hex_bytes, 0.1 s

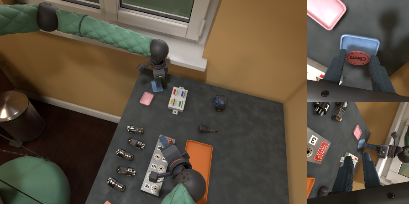R 87 734 314, -27 49 83, -47 -82 33, 16. L 77 859 688, 7 100 0, -12 1 99, 39. Camera 906, 5 83 55, 100 -6 0

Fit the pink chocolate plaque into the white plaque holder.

7777FA88D7FF86B7DBD9B7E97C57B481977F871A9A
